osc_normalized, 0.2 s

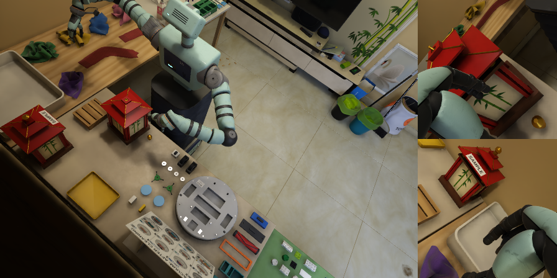R 358 -459 350, 0 0 -100, 98 20 0, 27, tips 13 12 104, 13 67 105, 5 37 62. L 395 131 220, -1 0 -100, 7 100 0, 76, tips 12 4 104, 20 -85 106, 6 -86 106. Base. Camera 930 572 1320, -51 -15 -85, -59 78 22

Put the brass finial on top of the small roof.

[0.000, 0.000, 0.000, 0.000, 0.000, 0.000, 0.33, 0.000, 0.000, 0.000, 0.000, 0.000, 0.000, 0.000, 0.000, 0.000, -0.004, -0.011, -0.265, 0.000, 0.000, 0.000, -0.36, 0.001, -0.035, 0.001, -0.001, 0.039, 0.001, 0.000, 0.040, 0.000, 0.000, 0.000, 0.000]
